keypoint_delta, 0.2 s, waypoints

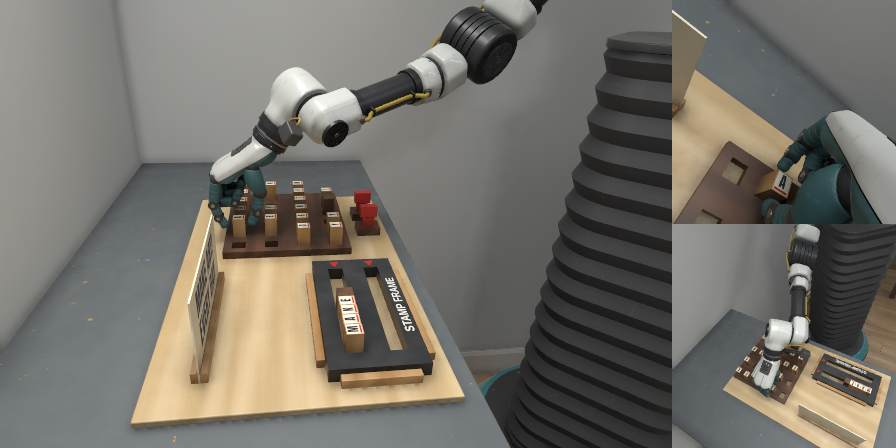R -152 339 684, 0 100 0, -99 0 -13, 16, tips 15 25 124, 16 69 125, 6 44 74, -10 40 66, -22 39 59. Base. Camera 387, 1 45 89, 100 -3 0

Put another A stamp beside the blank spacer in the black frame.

R501501500495501499504501501t500500500i500500500m500500500r500500500l500500500 B500500500
